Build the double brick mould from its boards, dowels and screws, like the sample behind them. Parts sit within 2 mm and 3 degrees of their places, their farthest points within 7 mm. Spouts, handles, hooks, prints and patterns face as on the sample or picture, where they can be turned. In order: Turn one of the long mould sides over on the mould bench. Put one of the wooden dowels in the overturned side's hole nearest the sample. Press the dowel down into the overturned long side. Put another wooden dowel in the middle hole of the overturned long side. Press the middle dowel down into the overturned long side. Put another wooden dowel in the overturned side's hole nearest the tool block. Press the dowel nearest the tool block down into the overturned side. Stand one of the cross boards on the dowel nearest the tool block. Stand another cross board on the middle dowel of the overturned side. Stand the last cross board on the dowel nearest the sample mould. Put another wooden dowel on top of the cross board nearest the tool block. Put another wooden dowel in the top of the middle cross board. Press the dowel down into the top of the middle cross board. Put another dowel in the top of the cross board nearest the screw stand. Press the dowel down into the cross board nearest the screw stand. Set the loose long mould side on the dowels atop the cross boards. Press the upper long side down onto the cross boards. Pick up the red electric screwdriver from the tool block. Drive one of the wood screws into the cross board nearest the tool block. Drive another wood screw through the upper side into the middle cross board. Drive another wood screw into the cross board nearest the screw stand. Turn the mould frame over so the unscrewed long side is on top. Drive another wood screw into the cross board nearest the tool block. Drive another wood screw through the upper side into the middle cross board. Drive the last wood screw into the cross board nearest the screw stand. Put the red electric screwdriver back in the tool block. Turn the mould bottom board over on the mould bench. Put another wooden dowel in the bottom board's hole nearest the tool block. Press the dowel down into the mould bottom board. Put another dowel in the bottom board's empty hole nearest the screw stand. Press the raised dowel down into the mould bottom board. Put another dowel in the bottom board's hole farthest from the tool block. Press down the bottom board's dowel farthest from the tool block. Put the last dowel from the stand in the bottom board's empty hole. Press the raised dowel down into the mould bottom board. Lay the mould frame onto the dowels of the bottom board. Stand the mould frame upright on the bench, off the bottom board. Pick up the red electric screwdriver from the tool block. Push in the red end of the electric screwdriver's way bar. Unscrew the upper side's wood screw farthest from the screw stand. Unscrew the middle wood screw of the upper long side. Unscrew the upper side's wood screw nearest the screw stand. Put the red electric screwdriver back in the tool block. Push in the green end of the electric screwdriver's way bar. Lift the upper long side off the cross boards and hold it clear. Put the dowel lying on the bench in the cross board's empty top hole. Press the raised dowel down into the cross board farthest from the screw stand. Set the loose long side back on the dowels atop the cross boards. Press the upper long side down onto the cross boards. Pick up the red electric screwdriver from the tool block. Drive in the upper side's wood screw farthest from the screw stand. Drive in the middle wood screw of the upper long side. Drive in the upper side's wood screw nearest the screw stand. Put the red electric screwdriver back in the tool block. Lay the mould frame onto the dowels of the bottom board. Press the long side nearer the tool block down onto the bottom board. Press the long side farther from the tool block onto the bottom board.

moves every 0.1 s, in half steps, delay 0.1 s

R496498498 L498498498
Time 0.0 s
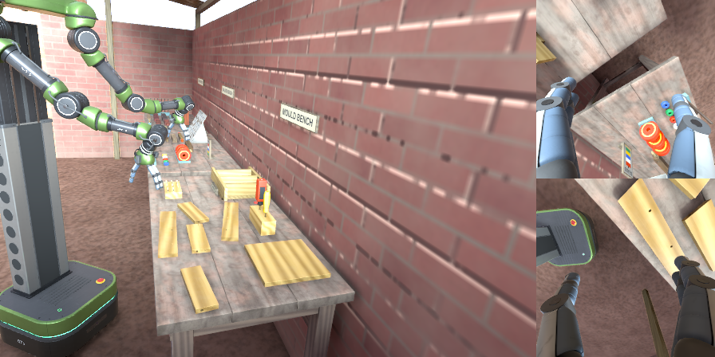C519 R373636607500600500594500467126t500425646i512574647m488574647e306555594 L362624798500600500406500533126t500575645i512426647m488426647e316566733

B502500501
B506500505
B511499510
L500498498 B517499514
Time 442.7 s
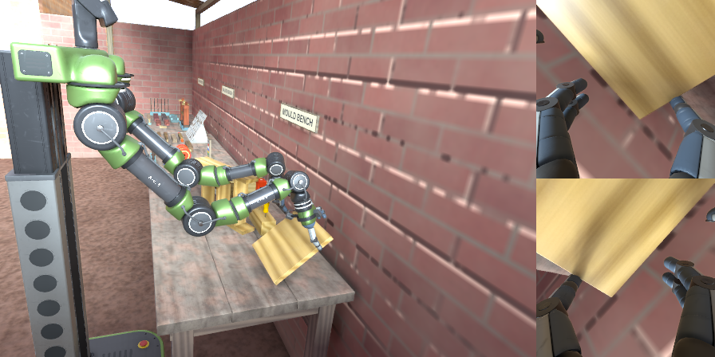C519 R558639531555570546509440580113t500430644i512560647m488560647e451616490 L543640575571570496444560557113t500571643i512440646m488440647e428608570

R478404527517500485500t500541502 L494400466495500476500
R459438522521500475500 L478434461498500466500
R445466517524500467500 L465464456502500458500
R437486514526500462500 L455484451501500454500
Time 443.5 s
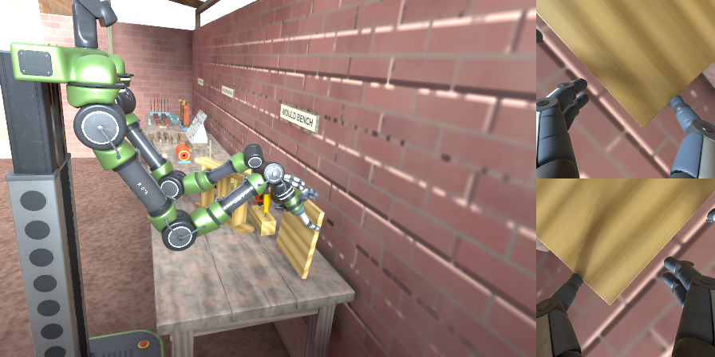C519 R548621528573543553487433573111t500432644i512560647m488560647e434628484 L533622572590543503466568565112t500570643i512440646m488440647e411623567

R402526502 L418522441
R388536497516496499500 L404534435489504489500
R380540495512496507500 L398538432486504497500
R382546495511496513500 L398546432484504503500
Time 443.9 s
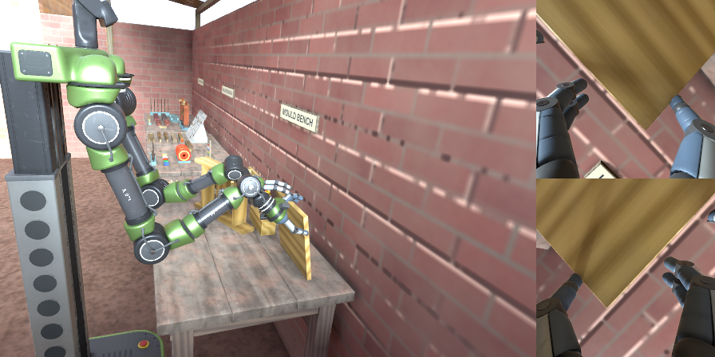C519 R534625523578531554479432570111t500432644i512560647m488560647e416636477 L520625568595531505474568568112t500569643i512440646m488440647e394632566

R386556497509496518500 L404554435481504509500
R394564500509496521500 L412562439479504513500
R400572502508496526500 L419570443477504515500
R418586507510496525500 L435584448477504515500
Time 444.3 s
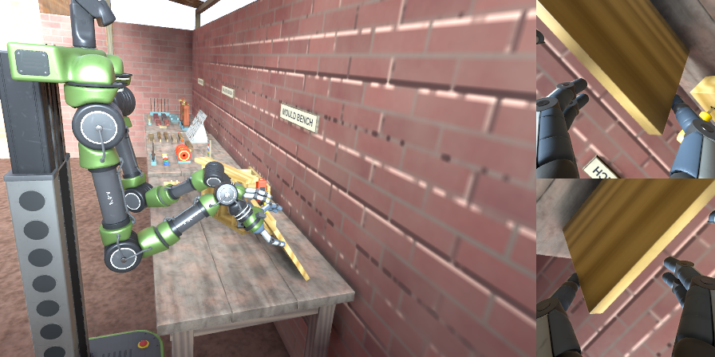C519 R516635517577538552484433572112t500431643i512560647m488560647e399640470 L501635561593538505469567567112t500569643i512440646m488440647e379637566

R435600512509496523500 L451598453479504513500
R451612517511496521500 L467610458479504511500
R461616520511496519500 L480612461481504509500
R475610523 L494608466
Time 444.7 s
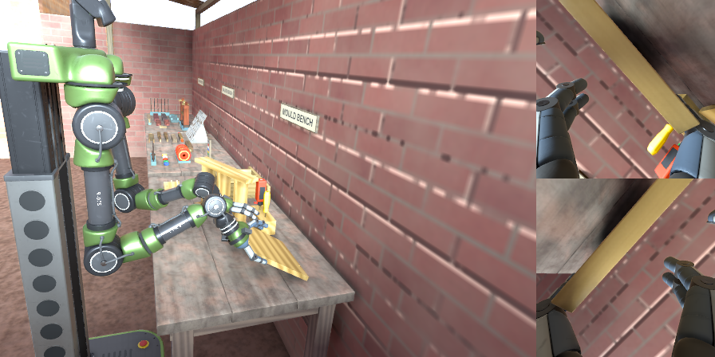C519 R504651513571548551491434575112t500430643i512560647m488560647e388640465 L489652557588548503461566564112t500569643i512440646m488440647e369639568

R484600527 L504596470
R490582529 L508578469
R492562529 L510558471
R492536529 L510532471
